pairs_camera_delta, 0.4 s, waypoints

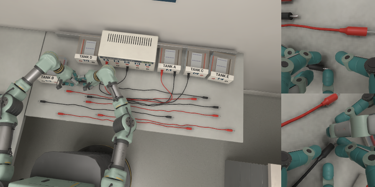R -336 -76 1273, -69 11 71, -27 -96 -11, 25, tips 0 -20 146, 18 10 147, -18 10 146. L -386 -64 1269, 28 43 86, -89 45 6, 25, tips 0 21 147, 17 -10 147, -18 -10 147. Base. Camera 1242, 0 -25 -97

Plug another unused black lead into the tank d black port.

R: position x=-9 y=+2 z=+10 rotation rx=+0.0 ry=+0.0 rz=+0.1 grip=-9 thumb thumb_x=+0 thumb_y=+5 thumb_z=+0 index index_x=-4 index_y=-2 index_z=+0 middle middle_x=+3 middle_y=-2 middle_z=+0 | L: position x=+0 y=+3 z=+10 rotation rx=-0.1 ry=+0.1 rz=+0.4 grip=+1 thumb thumb_x=+0 thumb_y=+1 thumb_z=+0 index index_x=+0 index_y=+0 index_z=+0 middle middle_x=+0 middle_y=+0 middle_z=+0 | base forward=+0 left=+0 turn_left=+0.0
